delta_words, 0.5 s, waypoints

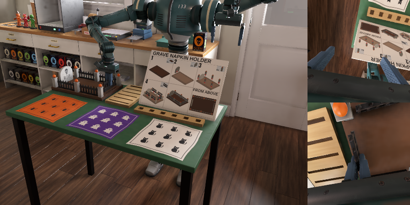R -242 567 1471, 0 100 1, -91 -1 41, 6. L 333 261 1235, 0 100 0, -90 0 43, 110. Base. Camera 634, 1 42 91, 100 -2 0

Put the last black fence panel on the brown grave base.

R right 3 down 7 away 1 tipaway 0 close 2 L right 0 B500500500
